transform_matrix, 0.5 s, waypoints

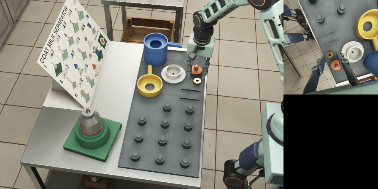R 340 -306 935, 0 0 -100, 99 -10 0, 43. Base. Camera 391 713 2028, 11 -62 -78, -99 -16 -2
matrix: 0.105 0.994 0.001 0.340 0.994 -0.105 0.005 -0.306 0.005 0.000 -1.000 0.935; gripper: 0.043
base: 0.000 0.000 0.000

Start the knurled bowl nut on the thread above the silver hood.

matrix: 0.066 0.998 -0.002 0.333 0.998 -0.066 0.003 -0.312 0.003 -0.002 -1.000 0.926
